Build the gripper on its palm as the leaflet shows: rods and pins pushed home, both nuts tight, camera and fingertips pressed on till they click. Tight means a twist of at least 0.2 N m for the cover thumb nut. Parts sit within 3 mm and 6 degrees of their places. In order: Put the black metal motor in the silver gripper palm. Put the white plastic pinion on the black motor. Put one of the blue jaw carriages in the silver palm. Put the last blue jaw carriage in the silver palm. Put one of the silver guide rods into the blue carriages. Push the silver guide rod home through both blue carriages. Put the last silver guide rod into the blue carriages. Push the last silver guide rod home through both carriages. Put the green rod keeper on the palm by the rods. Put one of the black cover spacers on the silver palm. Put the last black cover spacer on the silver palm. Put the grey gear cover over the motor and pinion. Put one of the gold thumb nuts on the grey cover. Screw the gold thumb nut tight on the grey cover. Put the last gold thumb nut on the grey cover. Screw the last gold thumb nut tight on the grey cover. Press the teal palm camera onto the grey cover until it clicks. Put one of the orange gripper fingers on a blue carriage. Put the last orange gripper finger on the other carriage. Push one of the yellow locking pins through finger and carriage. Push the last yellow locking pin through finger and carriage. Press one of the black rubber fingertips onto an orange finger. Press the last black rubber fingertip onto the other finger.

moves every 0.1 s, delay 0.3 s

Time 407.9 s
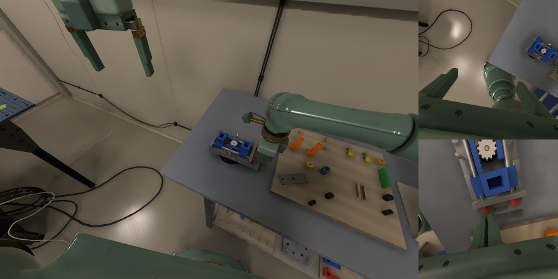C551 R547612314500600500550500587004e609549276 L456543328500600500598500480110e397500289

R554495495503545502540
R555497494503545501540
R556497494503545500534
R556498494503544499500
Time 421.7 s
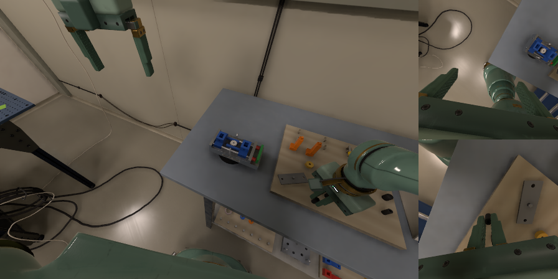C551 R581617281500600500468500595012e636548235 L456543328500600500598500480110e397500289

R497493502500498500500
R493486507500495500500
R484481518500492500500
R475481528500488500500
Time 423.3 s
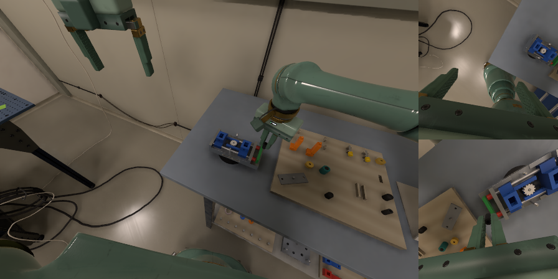C551 R546599321500600499425501566012e605543280 L456542328500600500598500480110e397500289

R480508523502490501500
R490513512501494500500
R497514504501497500500
R500512501
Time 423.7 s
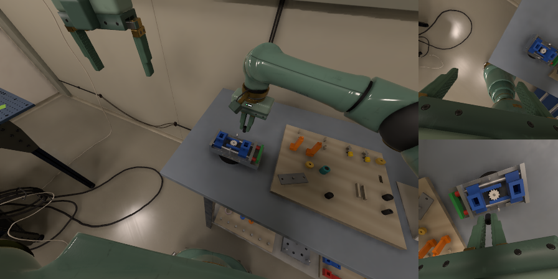C551 R532598337500600499413501549012e586545289 L456542328500600500598500480110e397500289

R501507500
hold
hold
R501503499
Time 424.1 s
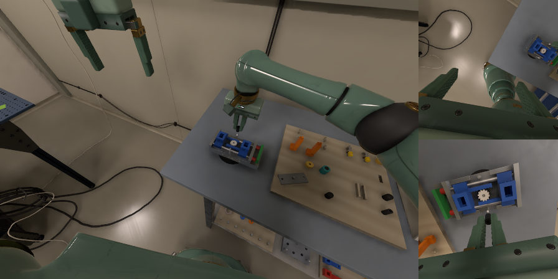C551 R529603340500600500410500543012e581549290 L456542328500600500598500480110e397500289

R501506500
R501508500
R501507499
R501506499
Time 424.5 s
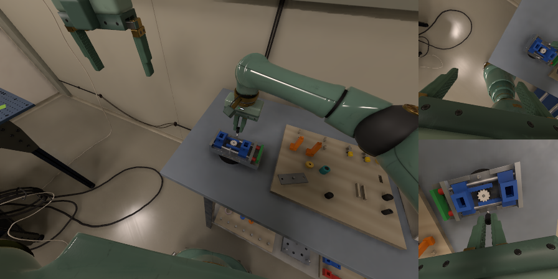C551 R529605340500600500410500544012e581549290 L456542328500600500598500480110e397500289

R500505500
R500503500
R500501499
R500500499
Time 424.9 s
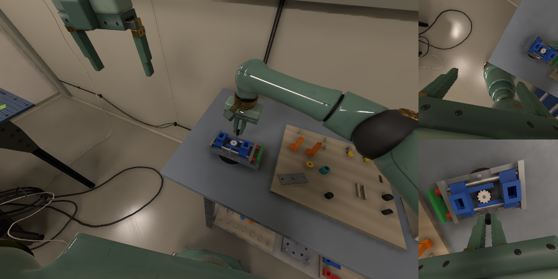C551 R529608340500600500410500544012e581551289 L456542328500600500598500480110e397500289

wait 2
R500504500
R500507500
R500510499
R500510499
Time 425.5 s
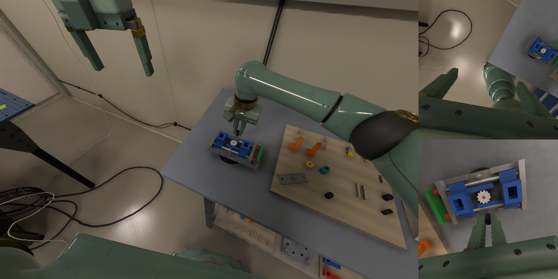C551 R529608340500600500410500544012e581552289 L456542328500600500598500480110e397500289

R500509500
R500508500
R500506500
R501504500
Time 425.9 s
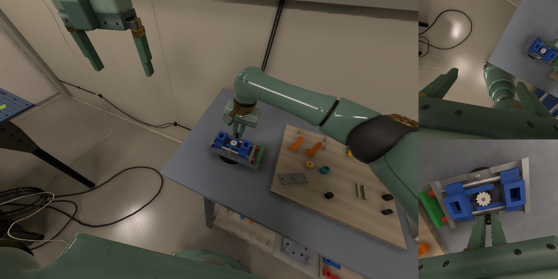C551 R529612340500600500410500544012e581554289 L456542328500600500598500480110e397500289

hold
hold
hold
R501502499500501500514
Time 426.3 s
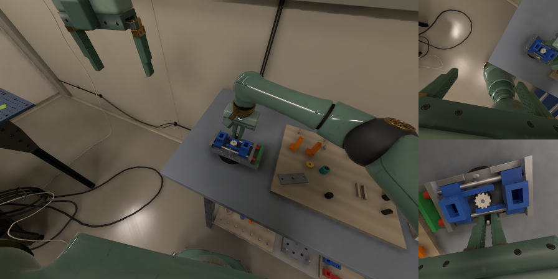C551 R529615340500600500410500544012e580556289 L456542328500600500598500480110e397500289

R501502499500501500508
hold
R500500500
R500496500
R500489500
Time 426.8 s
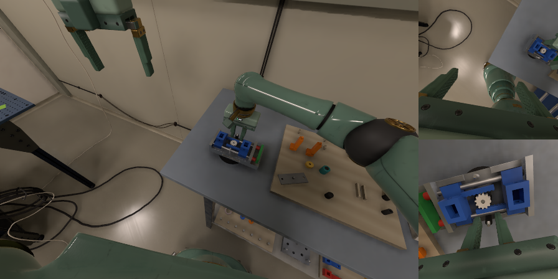C551 R529615340499600500410500544021e581556289 L456543328500600500598500480110e397500289

R500481500
R499475499
R491473497
R478474495
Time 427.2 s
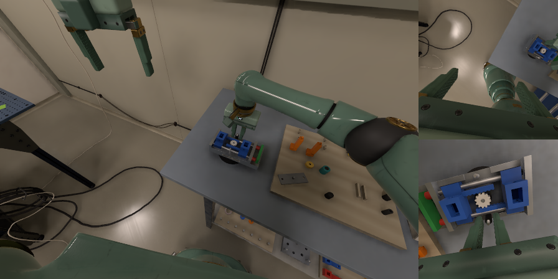C551 R529614340499600500410500544020e581555289 L456542328500600500598500480110e397500289

R468483493500499500517
R464498492
R472509494
R485513497
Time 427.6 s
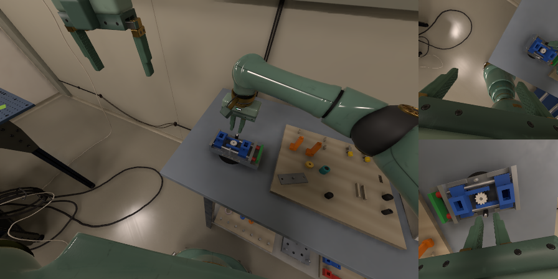C551 R525603339499600500410499544020e579549290 L456542328500600500598500480110e397500289

R496510499500500500500
R500505499
hold
hold
